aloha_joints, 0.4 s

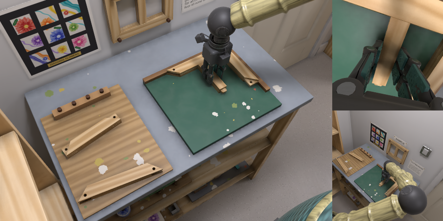R joints 145 38 24 116 -57 -55 53, 657 -277 48, 0 0 -100, -18 -98 0, 29. Torso joints 480. Base. Camera 232 304 890, 41 -36 -84, -66 -75 0
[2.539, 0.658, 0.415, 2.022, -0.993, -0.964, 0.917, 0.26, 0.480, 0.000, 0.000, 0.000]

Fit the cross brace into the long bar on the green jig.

[2.539, 0.658, 0.415, 2.021, -0.993, -0.964, 0.916, 0.37, 0.480, 0.000, 0.000, 0.000]
